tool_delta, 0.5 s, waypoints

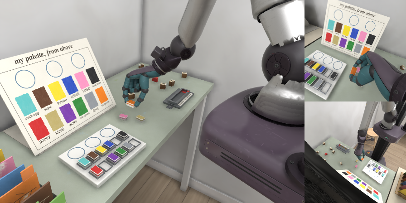R -43 388 660, -21 92 -33, -85 -1 53, 14, tips 15 26 124, 15 65 125, 6 44 64, -10 41 57, -21 40 52. Base. Camera 496, 3 50 86, 100 -6 0

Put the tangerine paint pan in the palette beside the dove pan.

R549445541500500504486t501515496i502484495m500501498r499501499l500501499 B500500500
